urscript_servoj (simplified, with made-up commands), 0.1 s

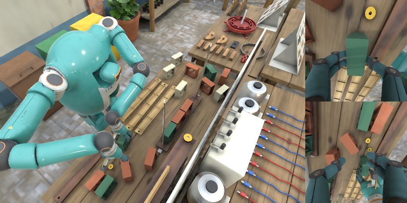R joints 64 93 -64 120 -82 75 34, 349 -347 232, -4 8 -100, -99 -13 3, 50, tips 0 -34 145, 12 33 146, -12 33 146. L joints 85 -9 -85 73 -107 85 -78, 274 -186 96, 3 9 -100, -100 -3 -3, 39, tips 0 29 145, 12 -28 146, -12 -28 146. Torso joints 486. Base. Camera 636 -539 1049, -25 55 -80, 92 39 -3
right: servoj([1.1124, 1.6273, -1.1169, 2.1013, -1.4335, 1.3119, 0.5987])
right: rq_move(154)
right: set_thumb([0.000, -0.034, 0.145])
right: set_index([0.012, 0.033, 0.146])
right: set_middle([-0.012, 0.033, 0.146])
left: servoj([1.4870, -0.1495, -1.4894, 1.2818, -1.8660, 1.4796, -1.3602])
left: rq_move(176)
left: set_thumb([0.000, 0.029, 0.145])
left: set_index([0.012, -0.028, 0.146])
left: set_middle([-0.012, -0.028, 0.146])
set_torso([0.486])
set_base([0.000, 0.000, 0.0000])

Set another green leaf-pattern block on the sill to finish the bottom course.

right: servoj([1.1126, 1.6279, -1.1164, 2.1023, -1.4334, 1.3119, 0.5992])
left: servoj([1.4923, -0.1464, -1.4850, 1.2893, -1.8630, 1.4845, -1.3564])
left: rq_move(208)
left: set_thumb([0.000, 0.007, 0.137])
left: set_index([0.012, -0.010, 0.141])
left: set_middle([-0.012, -0.009, 0.141])
